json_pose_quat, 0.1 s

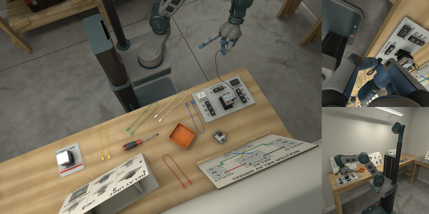R 406 -201 1037, -28 -24 -93, -28 -90 32, 0, tips 0 -6 156, -24 0 99, 0 14 156, -126 0 136. Base. Camera -96 -754 1996, 8 38 -92, 92 -37 -7
{"arm": {"position": [0.406, -0.201, 1.037], "rotation": [0.144, 0.968, -0.165, -0.120], "gripper": 0.000, "thumb": [0.000, -0.006, 0.156], "index": [-0.024, 0.000, 0.099], "middle": [0.000, 0.014, 0.156], "ring": [-0.126, 0.000, 0.136]}, "base": [0.000, 0.000, 0.000]}

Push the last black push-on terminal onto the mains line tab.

{"arm": {"position": [0.427, -0.237, 1.031], "rotation": [0.107, 0.984, -0.067, -0.122], "thumb": [0.000, 0.005, 0.149], "middle": [0.000, 0.001, 0.150]}}
